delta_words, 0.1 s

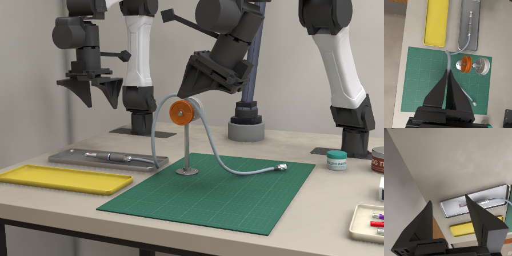R -227 191 1278, 2 100 -1, 89 -2 -45, 75. L -18 123 959, -43 88 22, 45 0 89, 6. Camera 308, 0 20 98, 100 1 0

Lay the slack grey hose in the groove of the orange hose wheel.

L right 4 up 2 away 16 tipaway 0 close 3
